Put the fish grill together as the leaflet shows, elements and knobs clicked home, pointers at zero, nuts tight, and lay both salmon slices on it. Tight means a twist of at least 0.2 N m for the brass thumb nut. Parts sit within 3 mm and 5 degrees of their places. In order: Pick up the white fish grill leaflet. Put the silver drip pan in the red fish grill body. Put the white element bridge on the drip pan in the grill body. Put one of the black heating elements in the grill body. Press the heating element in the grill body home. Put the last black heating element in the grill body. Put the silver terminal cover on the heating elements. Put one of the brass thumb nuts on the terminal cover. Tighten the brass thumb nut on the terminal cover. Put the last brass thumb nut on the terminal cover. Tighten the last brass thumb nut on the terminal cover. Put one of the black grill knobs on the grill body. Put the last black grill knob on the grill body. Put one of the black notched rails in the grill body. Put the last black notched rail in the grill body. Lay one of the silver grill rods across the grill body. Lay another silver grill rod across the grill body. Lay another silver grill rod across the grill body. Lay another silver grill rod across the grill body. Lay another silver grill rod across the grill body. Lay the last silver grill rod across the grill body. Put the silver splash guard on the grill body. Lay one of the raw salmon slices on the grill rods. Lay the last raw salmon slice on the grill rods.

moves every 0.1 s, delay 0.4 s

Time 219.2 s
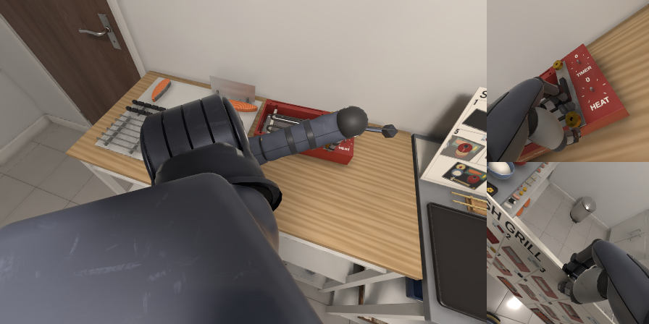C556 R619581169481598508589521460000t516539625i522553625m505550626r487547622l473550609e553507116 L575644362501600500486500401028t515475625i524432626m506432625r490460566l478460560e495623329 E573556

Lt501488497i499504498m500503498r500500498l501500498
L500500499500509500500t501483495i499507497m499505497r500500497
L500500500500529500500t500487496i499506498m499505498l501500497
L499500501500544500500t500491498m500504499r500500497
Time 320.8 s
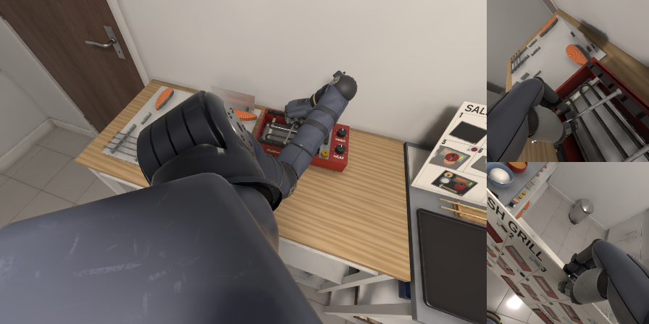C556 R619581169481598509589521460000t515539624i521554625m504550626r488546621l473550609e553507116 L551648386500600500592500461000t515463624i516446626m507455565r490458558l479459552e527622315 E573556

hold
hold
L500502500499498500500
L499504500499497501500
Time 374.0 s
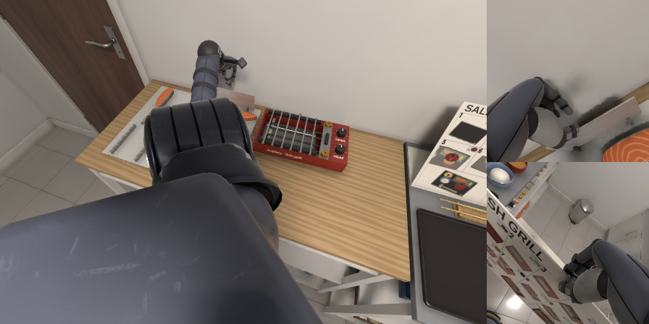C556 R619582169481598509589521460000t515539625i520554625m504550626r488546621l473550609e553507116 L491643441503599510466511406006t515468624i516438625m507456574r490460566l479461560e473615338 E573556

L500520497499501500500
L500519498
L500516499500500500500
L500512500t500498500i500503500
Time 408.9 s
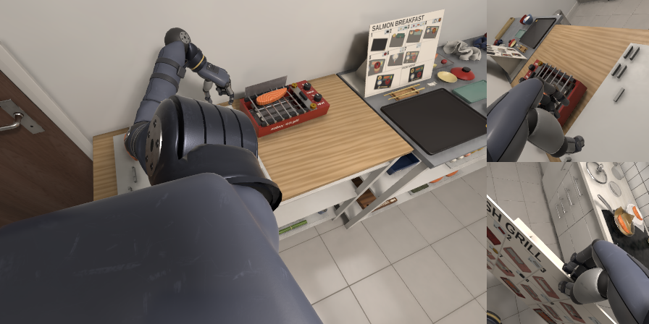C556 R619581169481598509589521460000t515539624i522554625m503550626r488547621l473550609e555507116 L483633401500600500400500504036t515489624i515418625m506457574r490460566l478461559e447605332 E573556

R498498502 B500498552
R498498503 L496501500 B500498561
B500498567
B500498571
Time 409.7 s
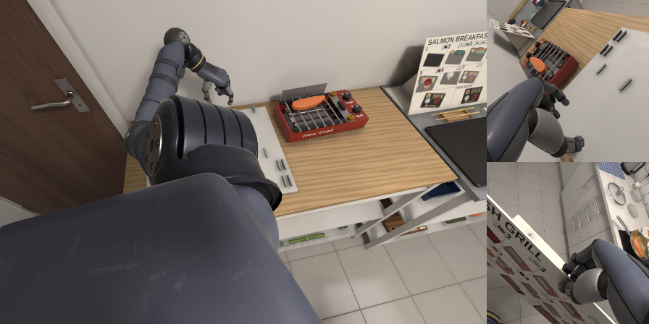C556 R619581169481598508589521460000t515539624i522554625m503550626r488548621l473550609e557507118 L482633400500600500400500504036t515488624i515418625m506457574r490460566l478461559e442605330 E573556

B501498546
R500499499 B501498533
R500499498 L501499500 B500498519
hold
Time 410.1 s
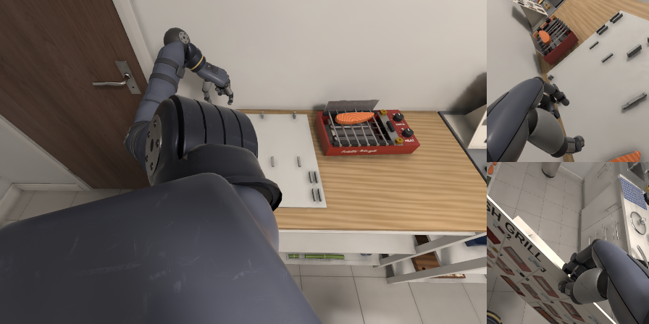C556 R619582169481598508589521460000t515539624i522554625m503550626r488548621l473550609e556507118 L482633400500600500400500504036t515489624i515418625m506457574r490460566l478461559e443605330 E573556

R499499498 L501499500
L501500500
hold
hold
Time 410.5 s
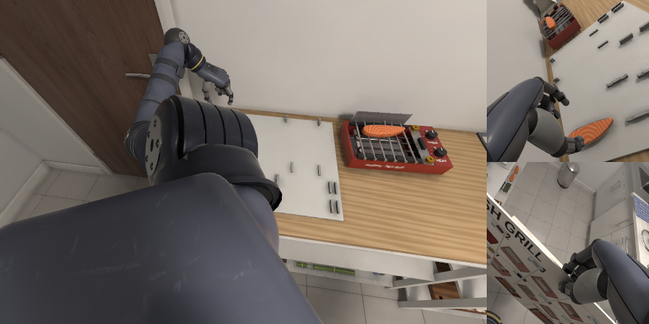C556 R619581169481598508589521460000t515539624i522554625m503550626r488548621l473550609e554507116 L482633400500600500400500504036t515489624i515418625m506457574r490460566l478461559e445605331 E573556

hold
hold
hold
hold
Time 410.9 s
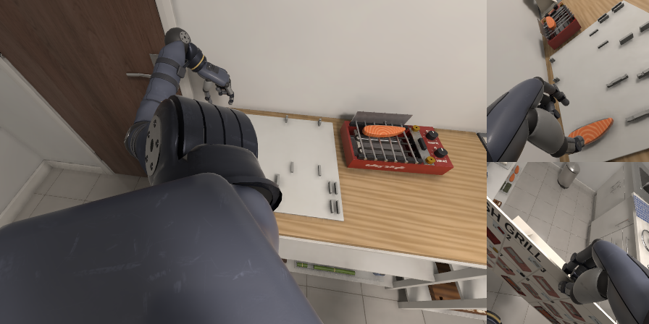C556 R619582169481598508589521460000t515539624i522554625m503550626r488548621l473550609e553507116 L483633401500600500400500504036t515488624i515418625m506457574r490460566l478461559e445605331 E573556

B500500500 E495500
E474500
E445500
E422500
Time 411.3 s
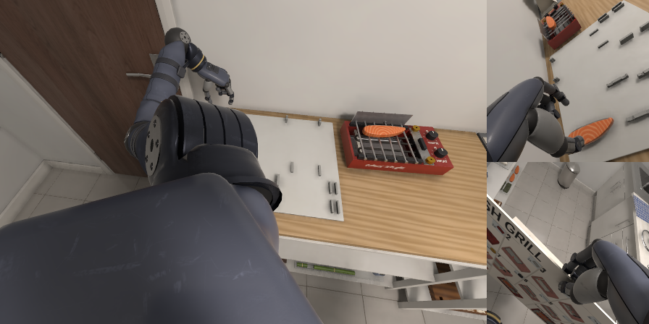C556 R619581169481598509589521460000t515539624i522554625m503550626r488548621l473550609e554507116 L483633401500600500400500504036t515488624i515418625m506457574r490460566l478461559e446605331 E573556

E417500
E435500
hold
hold
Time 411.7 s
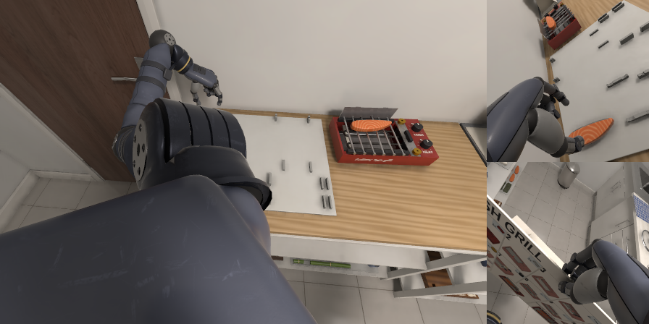C556 R624582180480598507593521468000t515539624i522554625m503550626r488548621l473550609e564507121 L466633398500600500400500495036t515488624i515418625m506457574r490460566l478461559e436605325 E567556

hold
hold
hold
hold
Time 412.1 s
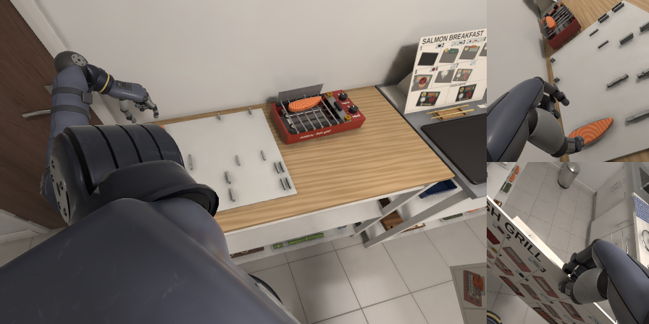C556 R634582218479598501598521497000t515539624i522554625m503550626r488548621l473550609e594507144 L419633379500600500406500465036t515488624i515418625m506457574r490460566l478461559e411605301 E550556

hold
B500500496
B500500485
B500500470
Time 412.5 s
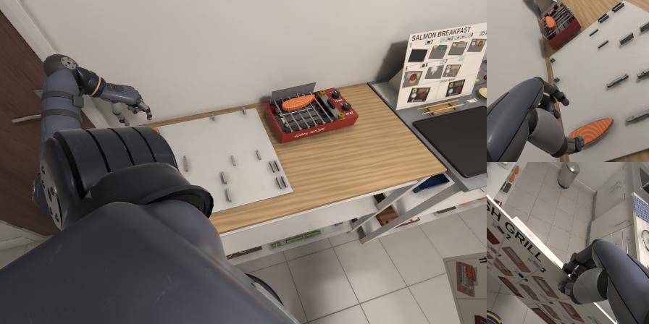C556 R634582220479598500598521499000t515539624i522554625m503550626r488548621l473550609e595507146 L416633378500600500407500464036t515488624i515418625m506457574r490460566l478461559e410605300 E549556

R500499498 L501500500 B500500455
L502499500 B500500443
B500500435
R500499499 L501499500 B500500432
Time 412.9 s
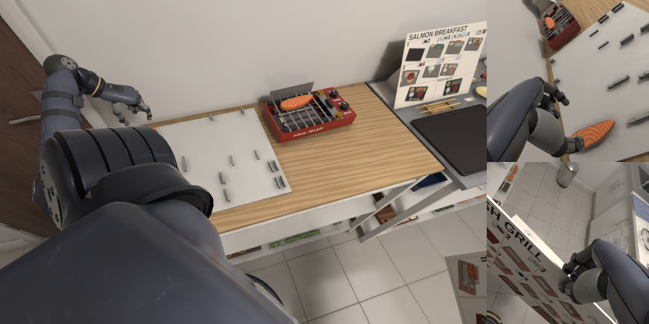C556 R634581220479598500598521499000t515539624i522554625m503550626r488548621l473550609e594507144 L416633378500600500407500464036t515489624i515418625m506457574r490460566l478461559e411605301 E549556

B499500433
R499499500 B499500437
Ri498490496m501493496 B499500445
B499500457
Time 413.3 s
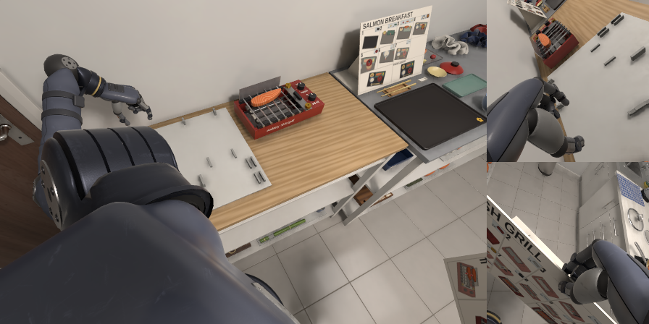C556 R634582220479598500598521499000t515539624i522554625m503550626r488548621l473550609e595507146 L416633378500600500407500464036t515488624i515418625m506457574r490460566l478461559e410605300 E549556

R500499501 L499501500 B499500471
L498501500 B500500486
R499498502 L497501499
hold
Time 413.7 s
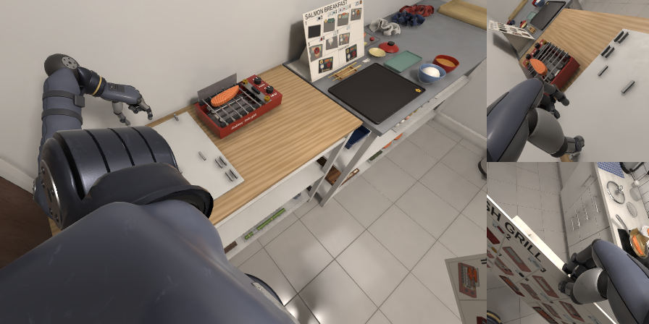C556 R634582220479598500598521499000t515539624i522554625m503550626r488548621l473550609e595507145 L416633378500600500407500464036t515488624i515418625m506457574r490460566l478461559e410605300 E549556

R500499501
hold
hold
hold
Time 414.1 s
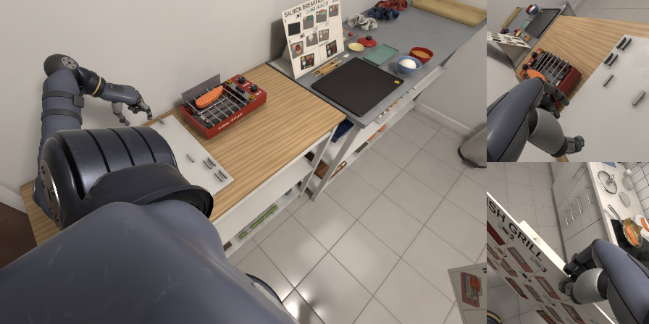C556 R634582220479598500598521499000t515539624i520554625m503550626r488547621l473550609e595507146 L416633378500600500407500464036t515488624i515418625m506457574r490460566l478461559e410605300 E549556

hold
L500500501
hold
L500500500
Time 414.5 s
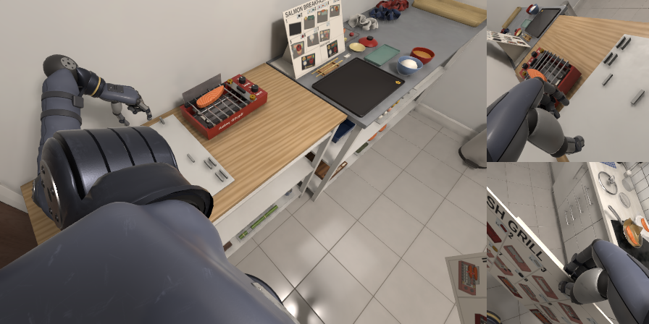C556 R634582220479598500598521499000t515539624i520554625m503550626r488547621l473550609e595507146 L416633378500600500407500464036t515489624i515418625m506457574r490460566l478461559e410605299 E549556

L503500499500499500500
L506500499500497500500t500497500i500502500
L511500499500495500500t500496500i500504500
L516501498500493500500t500498500i500502500
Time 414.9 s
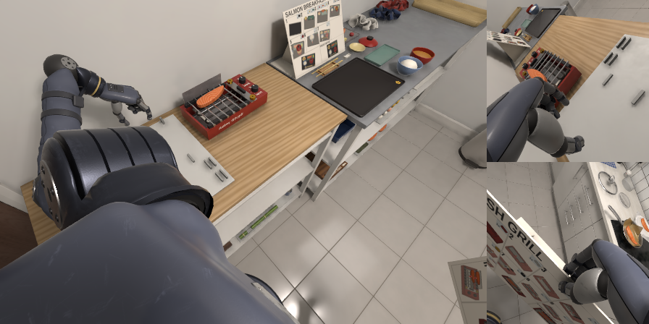C556 R634582220479598500598521499000t515539624i520554625m503550626r488547621l473550609e595507146 L416633378500600500407500464036t515488624i515418625m506457574r490460566l478461559e410605300 E549556

L523501499500490500500t500497500i500503500
L530501500500487500500t500501500i499500500
L535501502500484499500t500501500
L536502504500482499500t500501500i500499500
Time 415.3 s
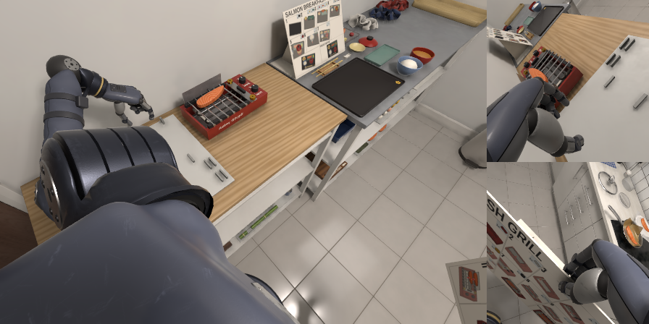C556 R634582220479598500598521499000t515539624i520554625m503550626r488547621l473550609e595507146 L419633378500600500409500460033t515486624i515420625m506457574r490460566l478461559e411607298 E549556

L535502506500482500500
Rr500500501 L533502508500482500500
L531501510501482500500
L529501512501481500500
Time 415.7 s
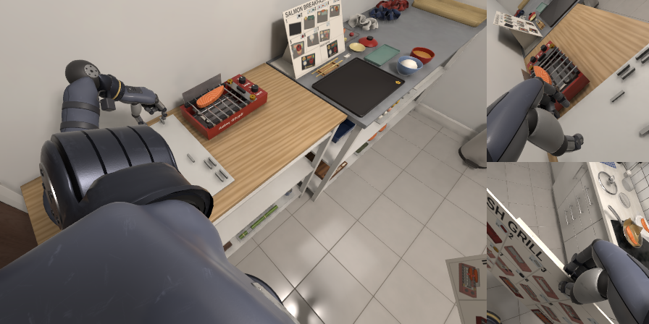C556 R634582220479598500598521499000t515539624i520554625m503550626r488547621l473550609e595507146 L433634378500600500420500440032t515486624i515421625m506457574r490460566l478461559e417615293 E549556

Rr500498499 L527502514500481500500
L525502516500482499500
L523501518500482499500e522509514
L522501520500481500500
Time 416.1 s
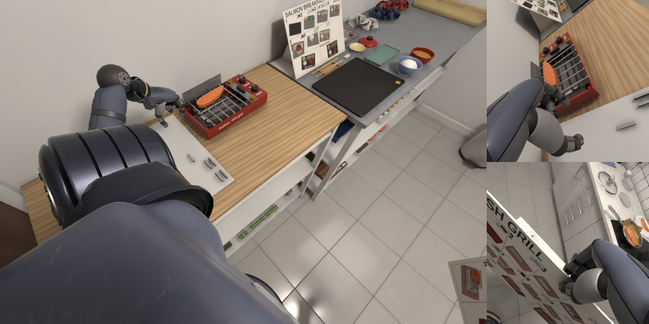C556 R634582220479598500598521499000t515539624i520554625m503550626r488548622l473550609e595507146 L446635381500600500437500422032t515486624i515421625m506457574r490460566l478461559e422619293 E549556

L521502521500481500500
L519502523501482500500
L517501524501482501500
L515501525500482501500
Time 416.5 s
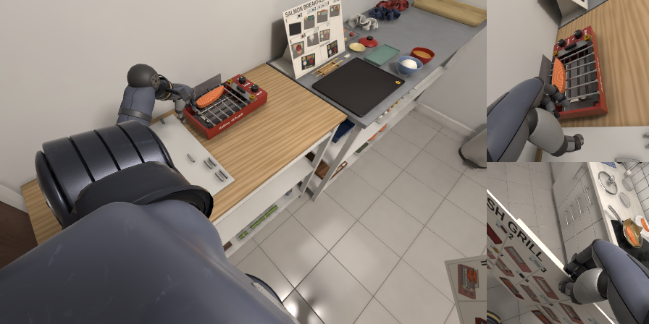C556 R634582220479598500598521499000t515539624i520554625m503550626r487547622l473550609e595507146 L459635390500600500465500406032t515486624i515421625m506457574r490460566l478461559e433623300 E549556

L514502527500482500500
L513502529500482500500
L512501530501482500500
L510501531501481500500
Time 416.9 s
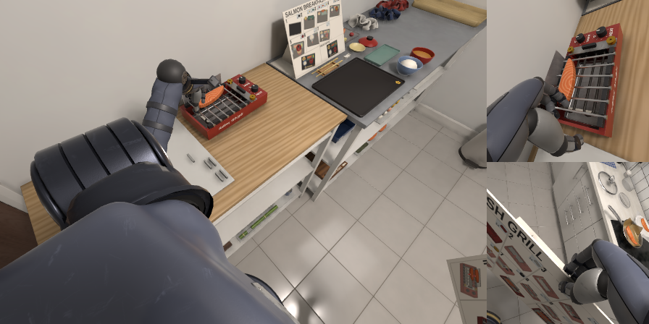C556 R634582220479598500598521499000t515539624i520554625m503550626r487547622l473550609e595507146 L466636399500600500490500401032t515486624i515421625m506457574r490460566l478461559e441624307 E549556

L509501532500481500500
L508501533500482500500
L507502534501482500500
L507503534501482500500
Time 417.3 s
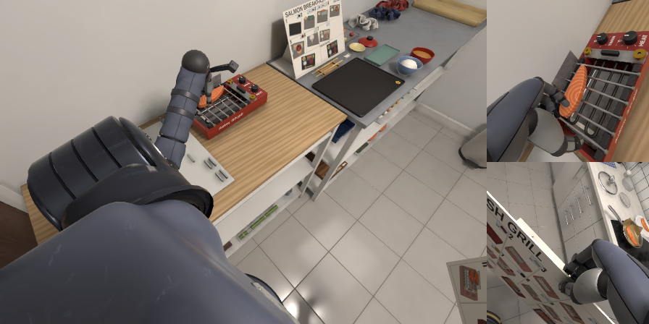C556 R634582220479598500598521499000t515539624i520554625m503550626r487547622l473550609e595507146 L472637411500600500518500402032t515486624i515421625m506457574r490460566l478461559e452622318 E549556

L507504534500482500500
L507506532500482500500
L505512523501487501500
L503518511501494501500
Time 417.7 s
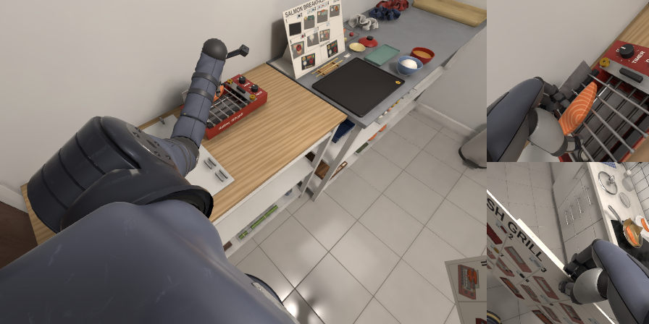C556 R634582220479598500598521499000t515539624i520554625m503550626r487547622l473550609e595507146 L476638426500600500545500411032t515486624i515421625m506457574r490460566l478461559e465615331 E549556

L500515503
hold
Rt499516494m501494497r501497499
hold
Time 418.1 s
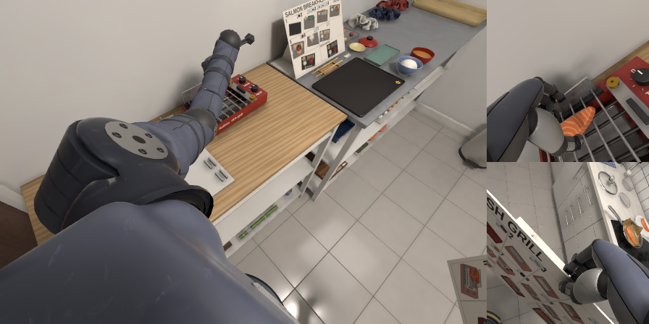C556 R634582220479598500598521499000t515539624i520554625m503550626r487547622l473550609e595507146 L479641439500600500566500425032t515486624i515421625m506457574r490460566l478461559e476602342 E549556

L501501500
L498507500
L495514499500499499500
L494518498
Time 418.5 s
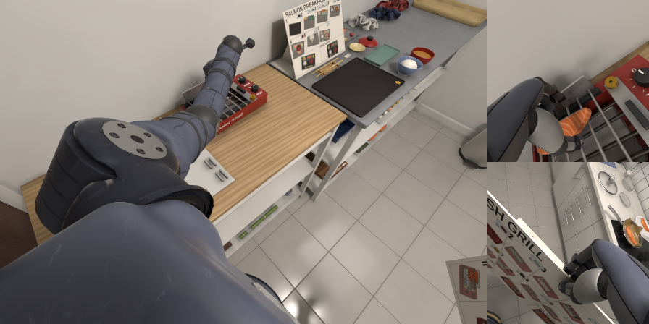C556 R634582220479598500598521499000t515539624i520554625m503550626r488547622l473550609e595507146 L479644440500600500567500425032t515486624i515421625m506457574r490460566l478461559e477602343 E549556

L495518499
L497516499
L498512498
L498507498
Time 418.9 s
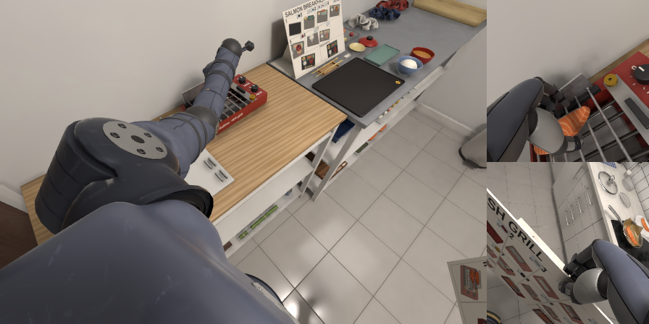C556 R634582220479598500598521499000t515539624i520554625m503550626r488546622l473550609e595507146 L478649440500600500567500426032t515486624i515421625m506457574r490460566l478461559e476603342 E549556

L497502498
L497499498
L497500497
L497501497
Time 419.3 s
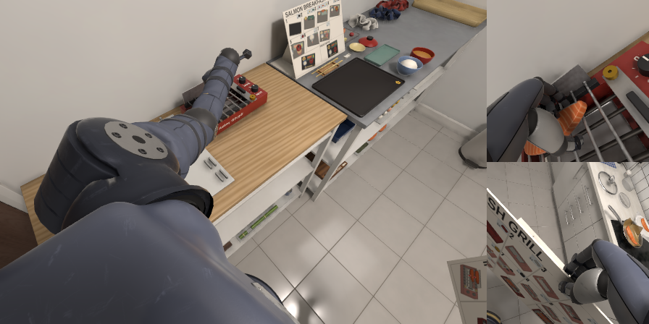C556 R634582220479598500598521499000t515539624i520554625m503550626r488546622l473550609e595507146 L477655439500600500567500426032t515486624i515421625m506457574r490460566l478461559e476604341 E549556

L498500498
hold
L499500499
hold
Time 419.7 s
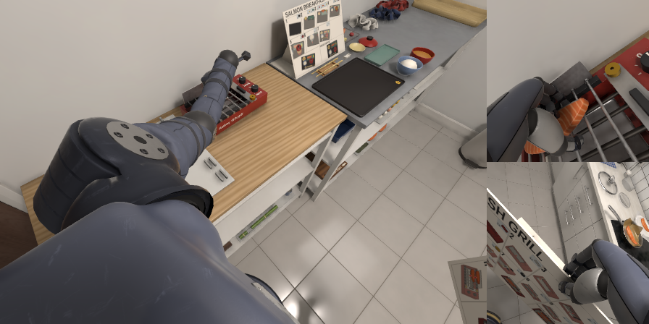C556 R634582220479598500598521499000t515539624i520554625m503550626r488546622l473550609e595507146 L475655438500600500567500426032t515486624i515421625m506457574r490460566l478461559e474605340 E549556

hold
L500489500t500497500i500502500
L500477501t500489500i500511500
L495470503501500501500t500488500i500512500
